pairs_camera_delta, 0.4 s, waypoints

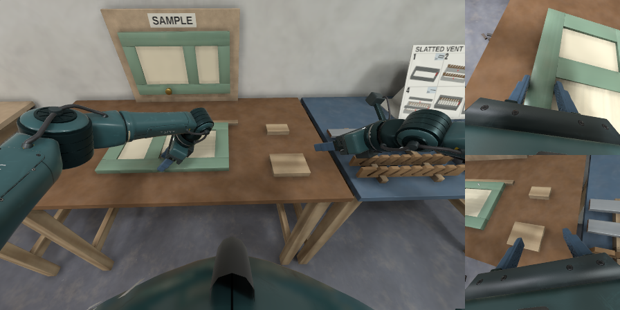R 282 -35 544, -31 4 95, 90 -30 31, 79. L -231 21 634, -68 55 49, -5 -69 72, 50. Base. Head 0 45. Camera 488, 0 -71 -70

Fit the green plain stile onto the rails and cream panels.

R: position x=+0 y=+0 z=+2 rotation rx=-0.1 ry=+0.0 rz=+0.0 | L: position x=+3 y=-3 z=+6 rotation rx=+1.0 ry=+0.0 rz=-0.7 grip=+30 | base forward=+0 left=+0 turn_left=+0.0
